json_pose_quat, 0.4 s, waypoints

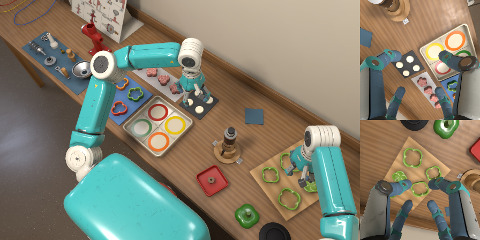R 451 -306 245, 0 0 -100, 49 87 0, 40, tips 0 -27 124, 27 0 123, 0 26 124, -27 0 124. L 457 122 279, 1 -1 -100, -98 -21 -1, 80, tips 0 46 123, 46 0 123, 0 -46 123, -47 0 123. Base. Camera -22 -284 1166, 36 37 -86, 64 -77 -6
{"right": {"position": [0.451, -0.306, 0.245], "rotation": [0.001, -0.251, -0.968, 0.001], "gripper": 0.040, "thumb": [0.000, -0.027, 0.124], "index": [0.027, 0.000, 0.123], "middle": [0.000, 0.026, 0.124], "ring": [-0.027, 0.000, 0.124]}, "left": {"position": [0.457, 0.122, 0.279], "rotation": [0.000, 0.777, -0.630, 0.005], "gripper": 0.080, "thumb": [0.000, 0.046, 0.123], "index": [0.046, 0.000, 0.123], "middle": [0.000, -0.046, 0.123], "ring": [-0.047, 0.000, 0.123]}, "base": [0.000, 0.000, 0.000]}

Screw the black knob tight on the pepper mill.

{"right": {"position": [0.451, -0.307, 0.244], "thumb": [0.000, -0.026, 0.124], "index": [0.026, 0.000, 0.123], "middle": [0.000, 0.027, 0.124]}, "left": {"position": [0.455, 0.184, 0.290], "rotation": [-0.001, 0.814, -0.581, 0.003], "thumb": [0.000, 0.047, 0.123], "index": [0.047, 0.000, 0.123], "ring": [-0.046, 0.000, 0.124]}}
